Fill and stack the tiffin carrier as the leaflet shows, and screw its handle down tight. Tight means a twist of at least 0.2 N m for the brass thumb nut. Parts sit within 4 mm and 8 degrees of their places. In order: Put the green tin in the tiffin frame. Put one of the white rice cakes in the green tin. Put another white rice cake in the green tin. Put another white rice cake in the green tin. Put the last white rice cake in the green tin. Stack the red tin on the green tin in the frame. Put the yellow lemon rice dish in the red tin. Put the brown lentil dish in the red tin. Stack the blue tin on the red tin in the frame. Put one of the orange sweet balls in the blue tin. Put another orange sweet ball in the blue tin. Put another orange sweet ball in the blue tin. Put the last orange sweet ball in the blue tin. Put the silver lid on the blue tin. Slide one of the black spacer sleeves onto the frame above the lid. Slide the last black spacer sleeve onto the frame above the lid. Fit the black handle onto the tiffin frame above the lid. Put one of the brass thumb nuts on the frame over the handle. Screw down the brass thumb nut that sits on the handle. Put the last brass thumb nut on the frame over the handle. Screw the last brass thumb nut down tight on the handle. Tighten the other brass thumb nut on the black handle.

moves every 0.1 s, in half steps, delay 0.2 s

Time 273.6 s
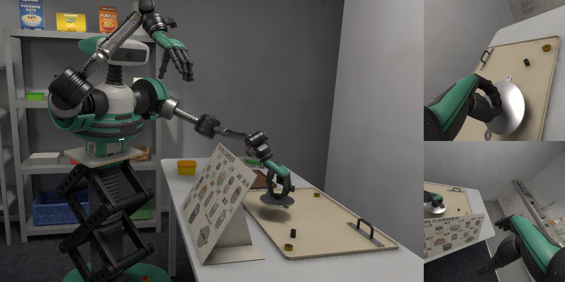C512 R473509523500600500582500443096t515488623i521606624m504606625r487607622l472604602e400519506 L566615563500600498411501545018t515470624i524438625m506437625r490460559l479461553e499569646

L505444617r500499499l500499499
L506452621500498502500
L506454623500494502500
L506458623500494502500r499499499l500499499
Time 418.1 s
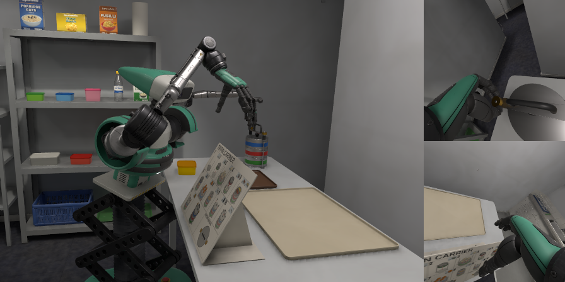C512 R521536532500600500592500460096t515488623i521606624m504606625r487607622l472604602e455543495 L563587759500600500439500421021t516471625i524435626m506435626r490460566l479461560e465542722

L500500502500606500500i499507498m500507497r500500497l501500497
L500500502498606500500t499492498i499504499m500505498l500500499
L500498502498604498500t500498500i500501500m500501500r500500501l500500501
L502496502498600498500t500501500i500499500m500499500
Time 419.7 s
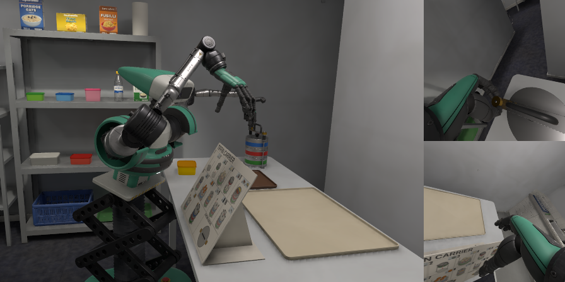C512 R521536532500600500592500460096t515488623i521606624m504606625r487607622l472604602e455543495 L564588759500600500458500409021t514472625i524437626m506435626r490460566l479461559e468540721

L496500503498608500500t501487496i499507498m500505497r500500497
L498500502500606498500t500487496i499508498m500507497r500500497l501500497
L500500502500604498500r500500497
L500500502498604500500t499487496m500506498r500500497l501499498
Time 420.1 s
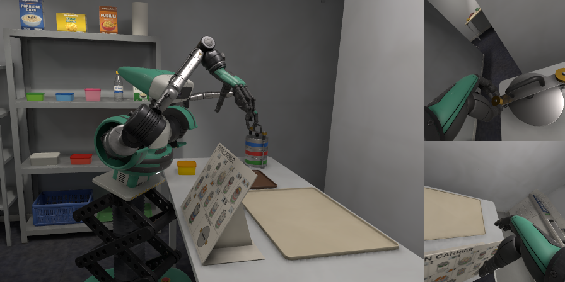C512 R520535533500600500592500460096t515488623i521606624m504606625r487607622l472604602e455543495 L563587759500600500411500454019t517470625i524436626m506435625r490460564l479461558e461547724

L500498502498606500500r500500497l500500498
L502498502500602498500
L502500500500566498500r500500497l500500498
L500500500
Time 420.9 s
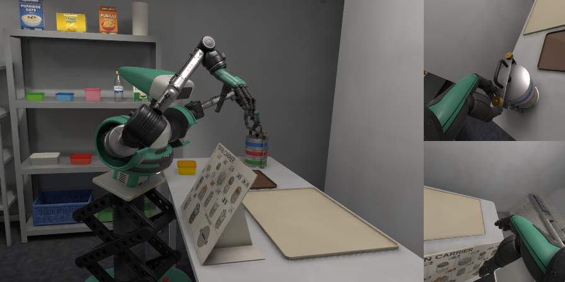C512 R521535532500600500592500460096t515488623i521606624m504606625r487607622l472604602e455543495 L564587760500600499411501545019t517471625i525437626m506436625r490460558l479460552e480561725

Lm500505498r500499499l500499499
Lt499490497i499505498m500504498
L500498500500496500500t500497499i499502499m500501499
L500496500500486500500t500501500i500499500m500499500r500501501l500501501
L500496502500450500500t500501500i500498500m500499500
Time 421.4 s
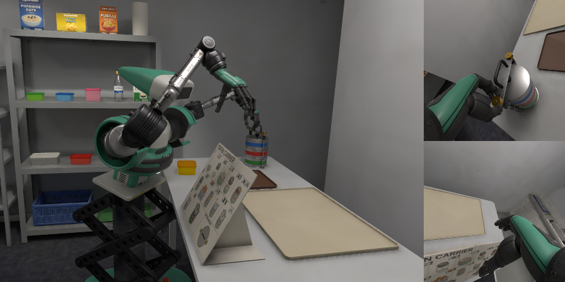C512 R521535532500600500592500460096t515488623i521606624m504606625r487607622l472604602e455543495 L563587760500600499411501545019t516471625i525437626m507436625r490459557l478459551e480561725

L500496500500412500500t500501500i500498500m500498500
L498498498500396500500t500501500i500498500m500497500
L497500496500394498500t500502500i500497500
L501500496502396498500i500498500
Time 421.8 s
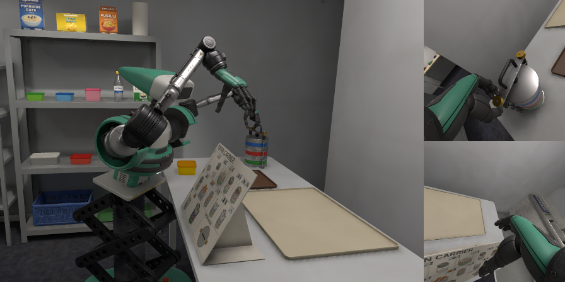C512 R521536533500600500592500460096t515488623i521606624m504606625r487607622l472604602e455543495 L564587760500600499401500511024t516473625i525435626m507434625r490460558l478460552e469558727

L502498498502398500500
L502500498500396500500t499493500i499506500m500504500r500500508l501501508
L502500498500390498500t499493500m500505500
L502502500500420498500t499494499i499506499m500505500
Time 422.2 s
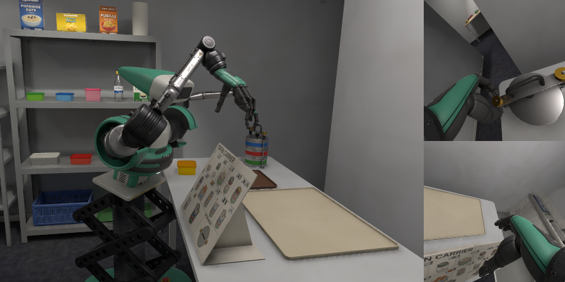C512 R521536532500600500592500460096t515488623i521606624m504606625r487607622l472604602e455543495 L563587759500600500420500440028t516475625i525432626m507432625r490460558l478460552e461545723

L500502500500508500500t501497499i499503499m500502499
L498502500500582502500t502492498i499504499m499504498r500499499l500500499
L496500501500606500500t503486496i499505498m499505497r500500497l500500497
L498500502498606500500t501486496i499507498m500506498l501500497
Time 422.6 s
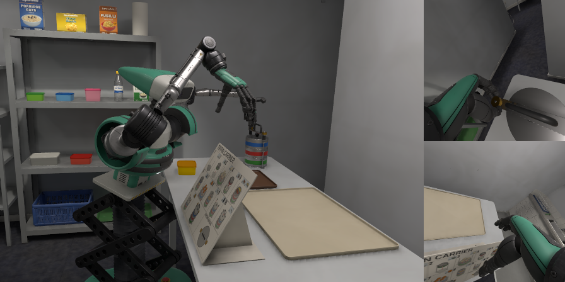C512 R521536532500600500592500460096t515488623i521606624m504606625r487607622l472604602e455543495 L564587759500600500453500412021t514471625i524437626m507435626r490460566l479461560e467539721

L500500502498606500500r500500497
L500500502500606498500t499489497m500505498l501500498
L500500502500604498500t500495499i500503499m500502499r500500499l500500499
L500496502500604500500t500499500i500499500m500499500r500500501l499500501
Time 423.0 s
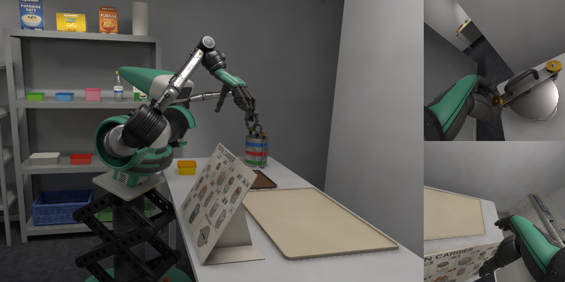C512 R521535532500600500592500460096t515488623i521606624m504606625r487607622l472604602e455543495 L563587759500600499405500470019t517470624i524436626m506435625r490460562l479461557e461551725

L502498502500568500500t500501500i500498500m500498500
L502500500498488500500t499501500i499498500m500498500l500500501
L498498498498422500500t499501499i500497500m500497500
L495498497500398500500i500498500m500499500
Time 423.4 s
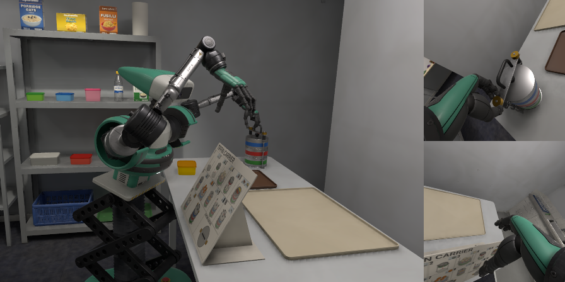C512 R521536533500600500592500460096t515488623i521606624m504606625r487607622l472604602e455543495 L564587760501600500406500535023t518472625i524435626m506434625r490460562l478461557e475560726

L499498496500396498500
L502500498500396498500t499501500r500500501l500500501
L502500498500396500500r500500502l500500502
L504500497500392500500t498496501i500506500m500504501r500500503l500500502
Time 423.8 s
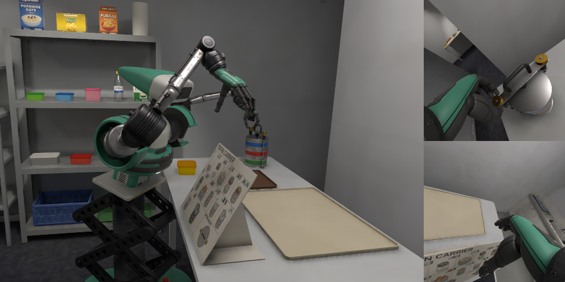C512 R520535532500600500592500460096t515488623i521606624m504606625r487607622l472604602e455543495 L563587760500600500404500471026t517473624i524432626m506432625r490460563l479461557e461551725

L502500500502386500500
L502502500502434498500t499495500i500506500m500505500
L500502500500526500500t501496499i499502499m500502499
L498500500498590500500t502491498i499503499m500504498r500500499l501500499
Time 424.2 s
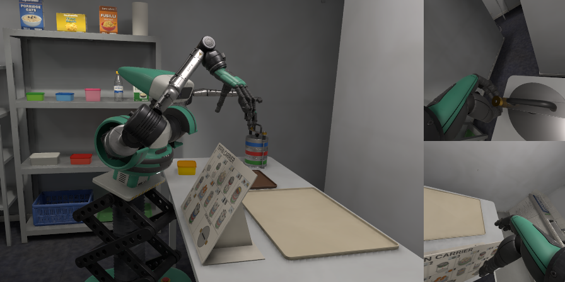C512 R521535532500600500592500460096t515488623i521606624m504606625r487607622l472604602e455543495 L563587759500600499454500411022t515472625i524436626m506434626r490460566l478461559e467538720

L496500503498608500500t502487496i499505498m500505497r500500497l501500497
L498500502500606500500t501487496i499507498m500506498
L500500502500604500500m500506498r500500497l501500497
L500500502498604498500t499490497i499506498m500504498l500500498
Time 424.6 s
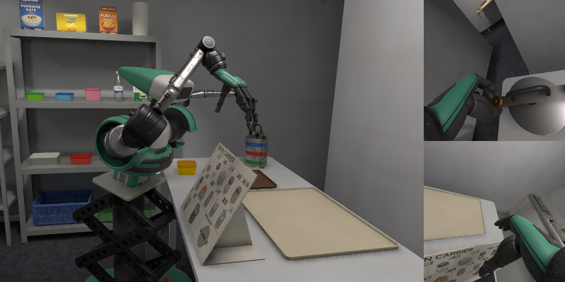C512 R520535533500600500592500460096t515488623i521606624m504606625r487607622l472604602e455543495 L563587759500600499415500447019t517470625i524436626m506436625r490460564l479461557e461547724

L500498502498606498500t500496499i500502499m500501499r499500500l500500501
L500496502500604500500t500500501i500499500m500499500r500500502
L502496500500552500500t500501500i500498500m500498500
L500500498498470500500t499501500i500498500m500497500
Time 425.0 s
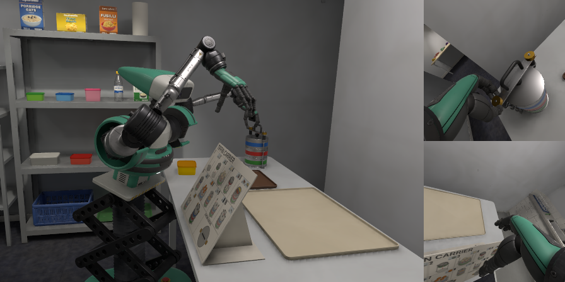C512 R521535532500600500592500460096t515488623i521606624m504606625r487607622l472604602e455543495 L563587760500600500402500521021t518471625i524436625m506436625r490460562l479461556e473559726

L498498498498414500500t499501499i500497500m500497500
L495498497498398500500t499501499
L499500496500396498500
L502500498502396500500i500499500r500500501l500500501
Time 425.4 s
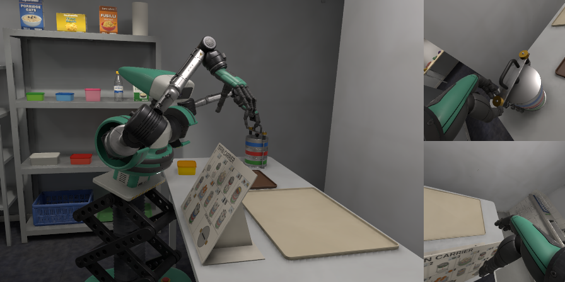C512 R521535533500600500592500460096t515488623i521606624m504606625r487607622l472604602e455543495 L563587760500600499400500496026t517474625i524433626m506432625r491460564l479461557e463554726

L504498497500396500500t498499500i500502500r499500502l500500503
L502498498500392498500t498495500i500506500m500504500
L502502500502388498500l500500501
L502502502502450500500t500496500i500506500m500504500
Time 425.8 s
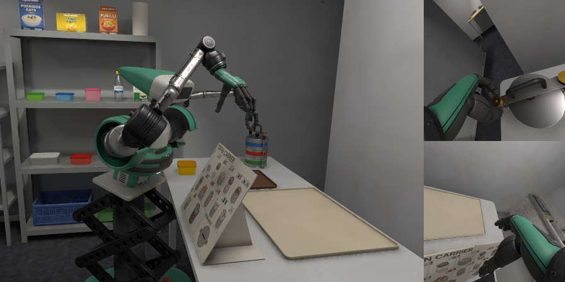C512 R521536532500600500592500460096t515488623i521606624m504606625r487607622l472604602e455543495 L563587759500600499424499435027t516474624i524432626m506432625r490460565l479461558e462542722

L500502500500542500500i499502499m500500499
L496500501498596500500t502492498i499503499m500502499r500500499l500500499
L496500503498608500500t501488496i499504498m500504498r500500497l501500497
L498500502498606500500t500488496i499507498m500506498
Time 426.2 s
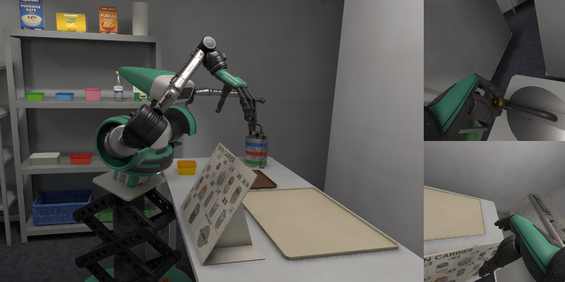C512 R521536532500600500592500460096t515488623i521606624m504606625r487607622l472604602e455543495 L564588759500600500447500415021t515472625i524437626m506435625r490460566l479461559e466538720

L500500502500606498500t499488497i499508498r500500497l501499497
L500498502500606498500r500500497
L501498504500606500500m500505499l500500498
L501498504500604500500r500499497l500500498
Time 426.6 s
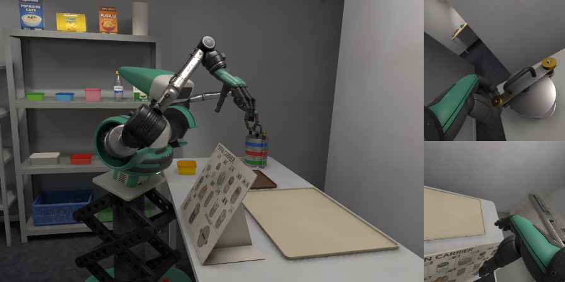C512 R521536532500600500592500460096t515488623i521606624m504606625r487607622l472604602e455543495 L563587759500600500401500486019t516470624i524437625m506436624r490460562l479460556e464555726

L502500502498572498500
L502500500498532498500t497487496r500499497l500499498
hold
L500500500
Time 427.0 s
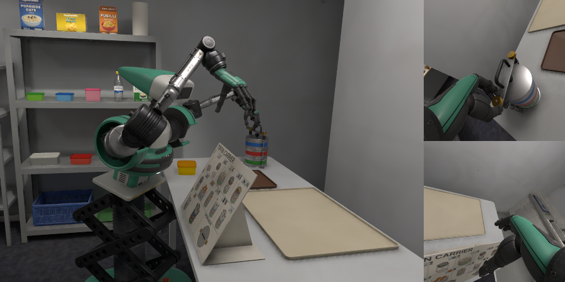C512 R521536532500600500592500460096t515488623i521606624m504606625r487607622l472604602e455543495 L564587760501600500410501543019t517471625i525437626m506436625r490459559l478460554e478560726

L500500500498500500500r500499499l500499498
hold
Lt499489497i498506498m500504498r500499499
L500498502500496500500t499495499i499502499m500502499l500500501
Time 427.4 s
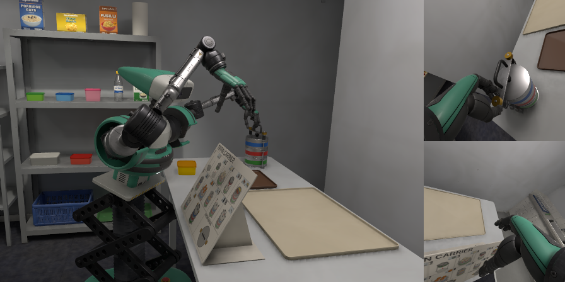C512 R521535532500600500592500460096t515488623i521606624m504606625r487607622l472604602e455543495 L563587760500600499411501546019t516470624i525437626m506436625r490459557l478458551e480560725

L502496502500490500500t500501500i500499500m500499500r500501501
L502496502500460500500m500499500r500501501
L500498500500420500500t500501500i500498500m500498500
L498498498500400498500t500501499i500498500m500497500
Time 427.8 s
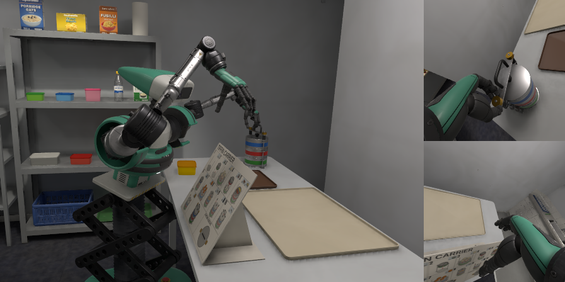C512 R521536532500600500592500460096t515488623i521606624m504606625r487607622l472604602e455543495 L564587760500600500410500543021t516472625i524436626m506435625r490458557l478458552e479560726

L497498496500398498500t500502500i500497500m500497500
L499500496500398498500m500499500
L502500498500398498500t500501500i500498500r500500501l500501501
L502498498500396498500t499496500i499505500m500502501r500501509l501503508
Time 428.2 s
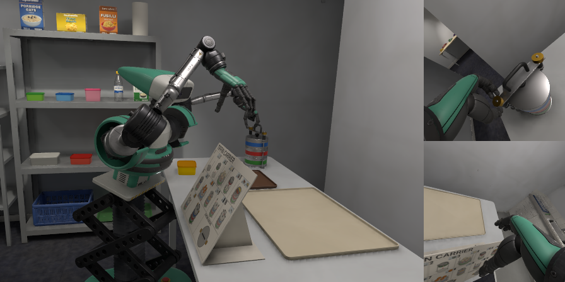C512 R520535533500600500592500460096t515488623i521606624m504606625r487607622l472604602e455543495 L563587760500600500402500479026t516474624i525433626m506432625r490459557l478458552e462552726

L502500498500392500500t499494500i499507500m500504501
L504502499500402500500i499507500m500505500l501501505
L502502500500478500500i500501499m500501499
L498502500500564500500t501495498i499504498m500503498
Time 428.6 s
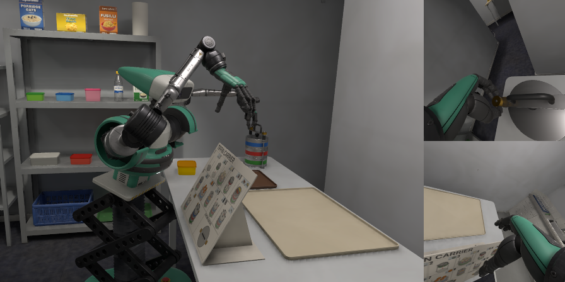C512 R521535532500600500592500460096t515488623i521606624m504606625r487607622l472604602e455543495 L564587759500600500452500412022t515472625i524436626m506434626r490460566l478461559e469536719

L496500503498604500500t502489497i499505498m500505498r500500497l500500498
L496500503498608498500t501487496i499507498m500506498l501500497
L498500502500606498500i499508498m500506498r500500497
L500498502500606498500r500500497l501499497
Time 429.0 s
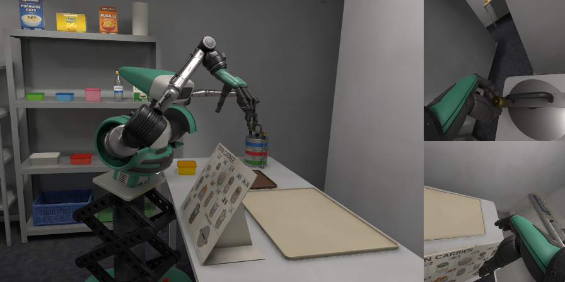C512 R521535532500600500592500460096t515488623i521606624m504606625r487607622l472604602e455543495 L564587759500600499427499432020t516471624i524436625m506435625r490460565l479461559e462541722

L500498502500606500500t499493498i499504499m500503499r500500499l500500499
L501496504500604500500t500499500i499500500m499500500r500500501l500500501
L501496504498586498500t500501500i500499500m500499500
L500498502498512498500t499501500i500498500m500498500
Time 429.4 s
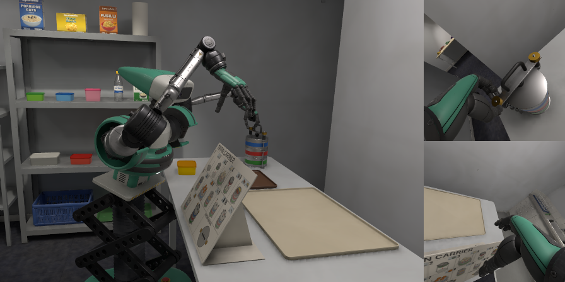C512 R521536532500600500592500460096t515488623i521606624m504606625r487607622l472604602e455543495 L564587760500600500401500512020t517471624i524437626m506435625r490460562l479461556e471558726

L500500498500438500500t499501500i500498500m500497500
L495498497500402500500i500498500m500498500
L497498496500396498500
L502498498500396498500i500499500
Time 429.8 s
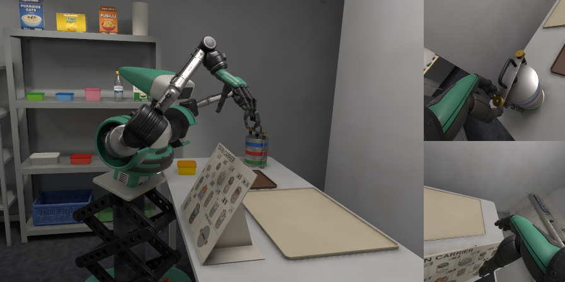C512 R521536533500600500592500460096t515488623i521606624m504606625r487607622l472604602e455543495 L564587760500600500401500515025t517473625i524434626m506433625r490460563l479461557e469557727

L504500497500396498500
L504500497500394498500t498495500i500506500m500503501r500500503l500500503
L502500498500388500500t498494500m500504501
L502500500500412500500t499494500i500507500m500505500l500500502
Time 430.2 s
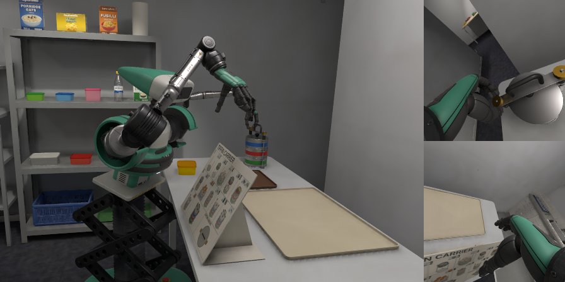C512 R521536532500600500592500460096t515488623i521606624m504606625r487607622l472604602e455543495 L563587760500600499418500442026t517473625i524432626m506433625r490460563l479461557e461544723

L500500502500498500500t501497499i499503499m500502499e503494495
L498500502500576500500t503492498i499505498m500504498r500500499l500500499
L496500501500606500500t503486496i499506498m500505498r500500497l501500497
L498500502500606498500t501484495i499508497m500506497
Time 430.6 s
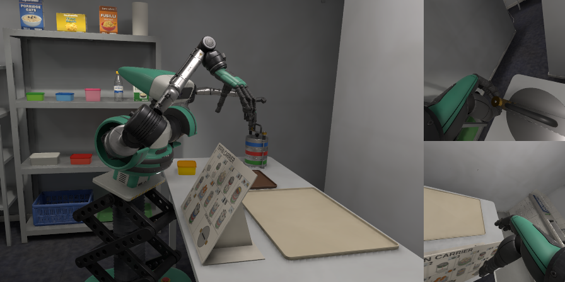C512 R521536532500600500592500460096t515488623i521606624m504606625r487607622l472604602e455543495 L564588759500600499454499411021t514472625i524437626m506435626r490460566l479461560e468536719

L500500502498604498500t500486496r500500497l501500497
L500500502498604500500m500505498
L500498502500606500500t500494498i499504499m500502499
L501496504500606498500t501500500i500500501m500500501r500500501l500500501
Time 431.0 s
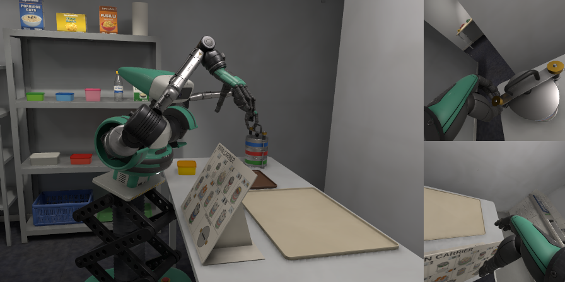C512 R520535532500600500592500460096t515488623i521606624m504606625r487607622l472604602e455543495 L563587760500600499405500468019t516470625i525437626m506436625r490460563l479461557e461549725

L500496502500574498500t500501500i500499500m500499500
L500498500498496500500t499501500i500499500m500498500
L500498498498428500500t498501500i500498500m500497500r500500501
L497498496500400500500t498502500i500496500m500496500
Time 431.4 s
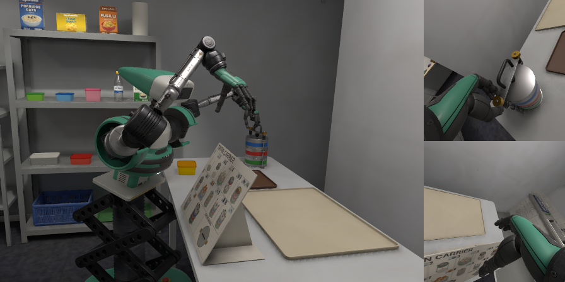C512 R521536533500600500592500460096t515488623i521606624m504606625r487607622l472604602e455543495 L564587760501600500406501534023t518473625i525435626m506436625r491460563l479461557e473559726

L497500496500396500500m500498500
L502500498500396498500i500497500l500500501
L504500497500396498500i499499499r500500501l500500502
L502500498500392500500t499492499i499508499m501505500r499499502l500500502
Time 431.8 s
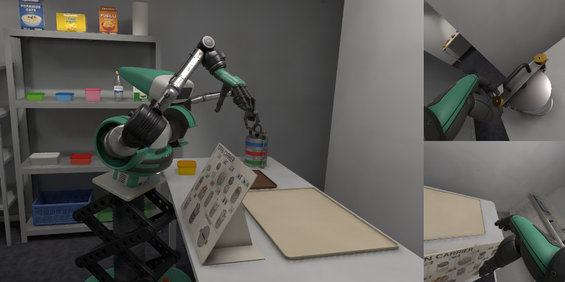C512 R520535532500600500592500460096t515488623i521606624m504606625r487607622l472604602e455543495 L563587760500600499407500464028t516475625i525432626m506432625r491460564l479461557e461546724

L502500498500386500500i499507499
L502500500502426498500m500505500l500500501
L500500500500516500500t501497499i499501500m500502499e490500502
L498500500498586500500t503492498i499502499m499504498r500500499l500500499
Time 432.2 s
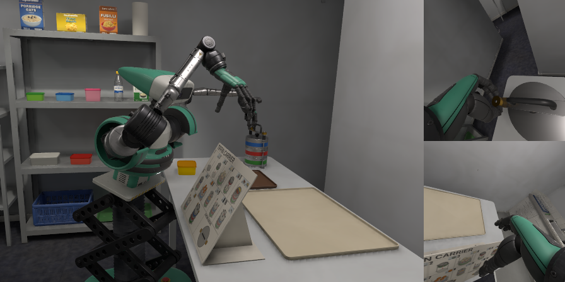C512 R521535532500600500592500460096t515488623i521606624m504606625r487607622l472604602e455543495 L563588759500600499451499413021t515471625i524436625m507435626r490460565l479461559e467536719

L496500503500608500500t503487496i499505498m500506497r500500497l501500497
L498500502500606498500t501487496i499507498
L500500502500604500500t499488496r500500497l501500497
L500500502500604500500r500500497
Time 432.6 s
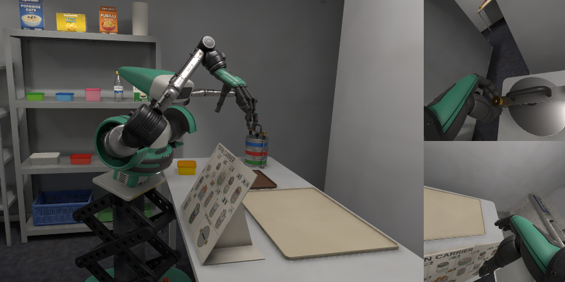C512 R520535533500600500592500460096t515488623i521606624m504606625r487607622l472604602e455543495 L563587759500600499421500438020t517470624i524436625m506436625r490460564l479461558e462541722

L500500502500604500500l500500498
L500498502500602500500r500500497l500500498
L500498502498584500500
L500500500498544500500t498487497r500499497l500499498
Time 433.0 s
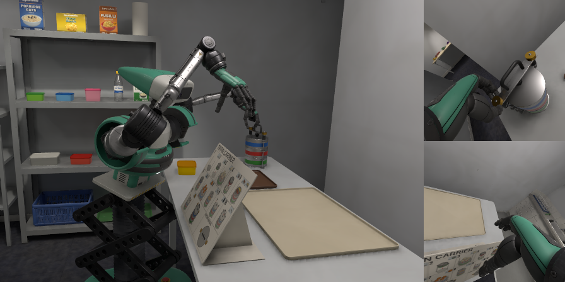C512 R521536532500600500592500460096t515488623i521606624m504606625r487607622l472604602e455543495 L564587760500600500400500510019t517471624i524436625m506436625r490460561l479461555e467556726

hold
hold
Lt498487496i499506498r500499499l500499498
Lt499493498i500503499m500503499l500500499
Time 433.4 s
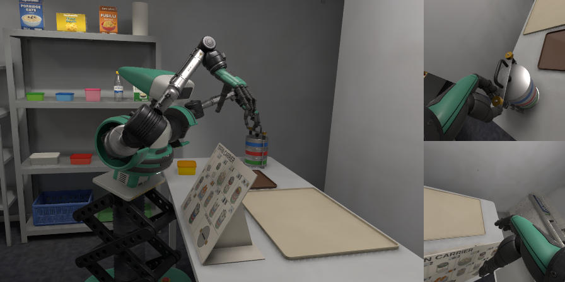C512 R521535532500600500592500460096t515488623i521606624m504606625r487607622l472604602e455543495 L564587760501600500411501546019t516470624i524436625m506436625r490459558l478460553e479560725

L500498500500496500500t500499500i500501500m500501500r500500501l500500501
L500496502500474500500t500501500i500499500m500499500r500501501
L500496502500434500500t500501500i500498500m500498500
L498498500500406500500t500501500i500498500m500497500
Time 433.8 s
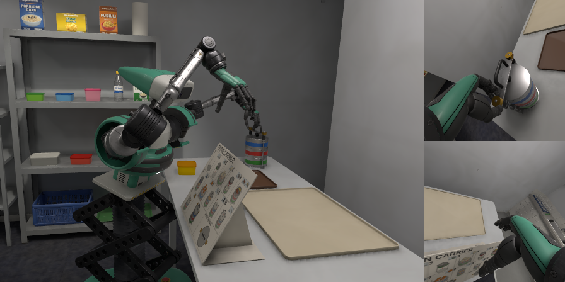C512 R521536532500600500592500460096t515488623i521606624m504606625r487607622l472604602e455543495 L564587760501600500411501545021t516471624i524436625m506436625r490459557l478459552e479560725

L497500496500398500500t500501500i500498500m500498500
L499500496500396498500
L502500498500398498500
L502498498500398500500t499498499i499500500r500500504l501501504
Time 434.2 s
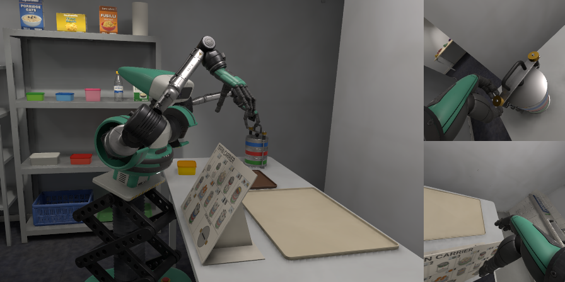C512 R520535533500600500592500460096t515488623i521606624m504606625r487607622l472604602e455543495 L564587760500600499401500487025t516473625i524433625m506433625r490460558l478459553e464553726

L502498498500394500500t499493499i499505500m500504500r500500508l501502507e539426465
L502500498502388500500t499494500
L502502500502444498500t500501500i500505500m500504500
L502502500500536500500t501497499i500502499m500501499
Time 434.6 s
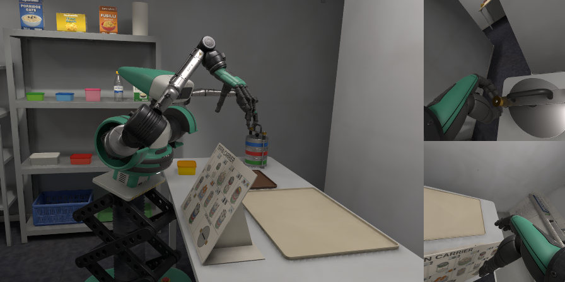C512 R521535532500600500592500460096t515488623i521606624m504606625r487607622l472604602e455543495 L563587760500600499437499422024t515472624i524434625m506434625r490460562l479461557e464537720

L498500500498594500500t502491498i500502499m500503499r500500498l500499498
L496500503498604500500t502486496i499504498m500505498r500500497l501500497
L498500502500602500500r500500497l501500497
L500502502500602500500t500487496i499507498m500506498r500500497l501500497
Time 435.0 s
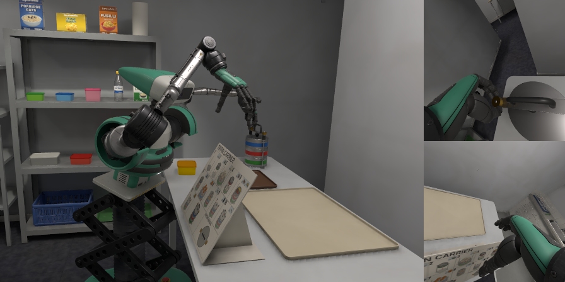C512 R520535533500600500592500460096t515488623i521606624m504606625r487607622l472604602e455543495 L563587760500600499425500434021t516471624i524436625m506435625r490460565l479461559e462542722

L500500502500604500500t499490498i499506499m500505499
L500500502500602500500t500496500i500502500m500502500r500500501l500500501
L500496502500602500500t501500500i500499500m500499500
L500498502498558500500t500500499i500498500m500498500
